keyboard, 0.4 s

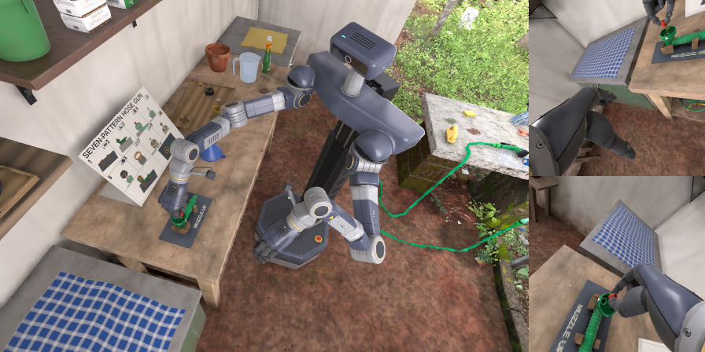R -204 834 431, 1 100 1, -34 1 -94, 1, tips 15 36 124, 16 58 125, 7 45 63, -10 42 56, -22 42 51. L 113 810 322, 0 100 0, 86 0 50, 96, tips 15 12 123, 21 -106 124, 4 -106 125, -13 -107 122, -28 -104 102. Base. Camera 982, 9 80 59, 99 -11 0

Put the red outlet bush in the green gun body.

R> f14 s1 x1 L> w1
